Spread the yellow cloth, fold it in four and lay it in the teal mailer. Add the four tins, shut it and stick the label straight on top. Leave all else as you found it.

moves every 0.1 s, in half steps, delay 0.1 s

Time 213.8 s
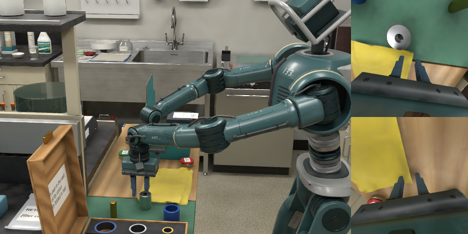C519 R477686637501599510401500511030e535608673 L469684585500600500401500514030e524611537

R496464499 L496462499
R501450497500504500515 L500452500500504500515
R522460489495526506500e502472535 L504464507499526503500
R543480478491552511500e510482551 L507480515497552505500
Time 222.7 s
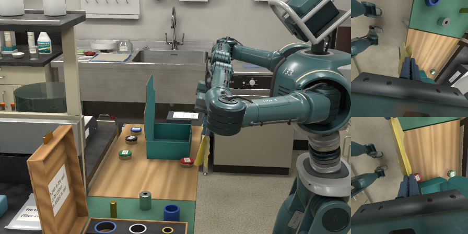C519 R525633627479597489402480508004e549584708 L523632594481597515402480509002e530588511

hold
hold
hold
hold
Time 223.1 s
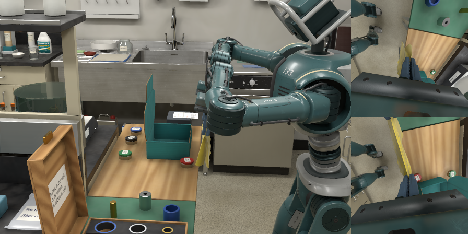C519 R525633627479597489402480508004e549584708 L523632594481597515402480509002e530588511

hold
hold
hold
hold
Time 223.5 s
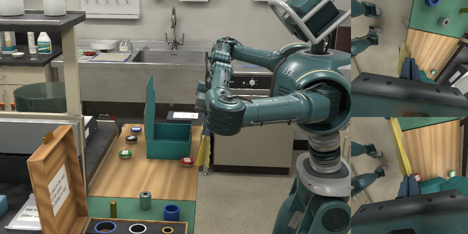C519 R525634627479597489402480508004e549584708 L523632594481597515402480509002e530588511

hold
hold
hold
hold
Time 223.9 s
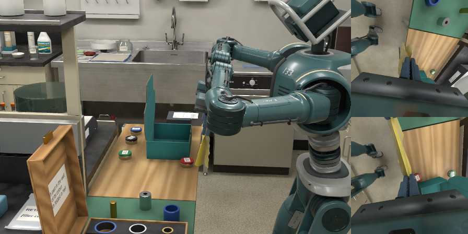C519 R525634627479597489402480508004e549584708 L523632594481597515402480509002e530588511

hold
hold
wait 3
B501497500
B503493500
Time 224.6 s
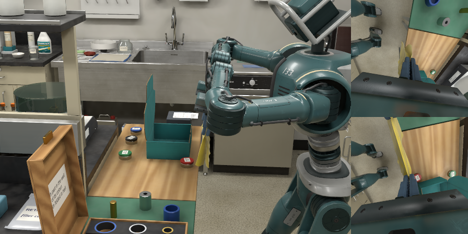C519 R525634627479597489402480508004e549584708 L523632594481597515402480509002e530588511

B505489501
B506486501
B507482501
B508479501
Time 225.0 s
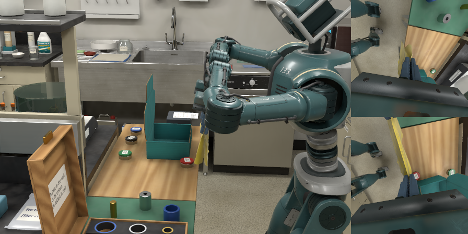C519 R524634632479597489402480508004e547584712 L521632598481597515402480509002e528588515

B509475501
B510473501
B512470501
B513468502
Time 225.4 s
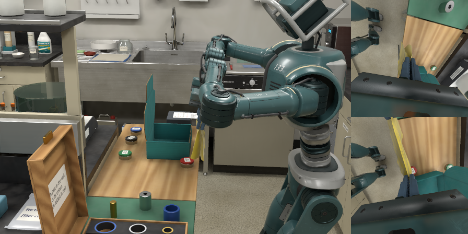C519 R521634642479597489402480507004e544584723 L518632609481597515402480508002e526588526

B513466502
B513465502
B514464502
B514463502
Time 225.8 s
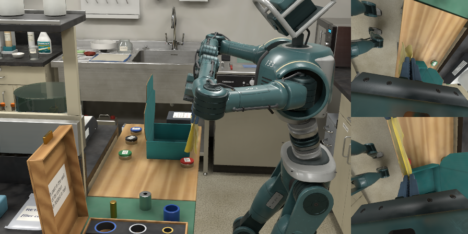C519 R516634657479597489402480507004e539584738 L514632624481597515402480508002e522588541

B515463501
B515463501
B514463502
B513464502
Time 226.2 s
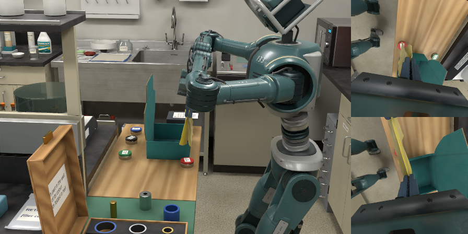C519 R511633674479597489402480506004e533584755 L509632640481597514402480507002e517588558

B513465502
B513467502
B513469502
B511471501
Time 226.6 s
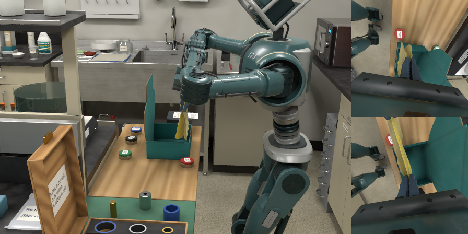C519 R506634690479597488402480506004e528584771 L504632656481597514402480507002e513588573

B510474501
B509477501
B508480501
B506484501
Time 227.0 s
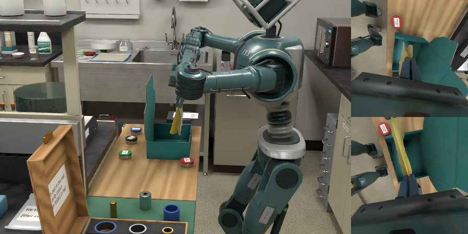C519 R502633701479597488402480505004e524584783 L500632668481597514402480506002e509588585

B505487501
B504491500
B502495500
hold
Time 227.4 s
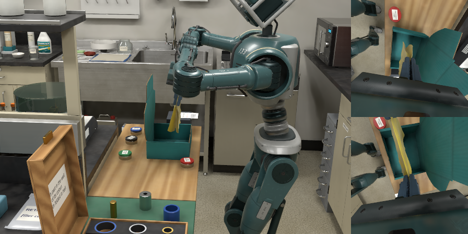C519 R500634707479597488402480505004e521584789 L498632674481597514402480506002e507588591

hold
hold
hold
R500500500500500500500 L500500500500500500500
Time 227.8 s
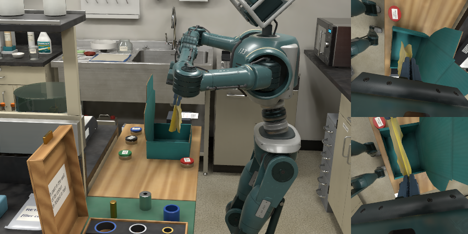C519 R500633707479597488402480505004e521584789 L498632674481597514402480506002e507588591

R500500500 L500500500
hold
hold
hold
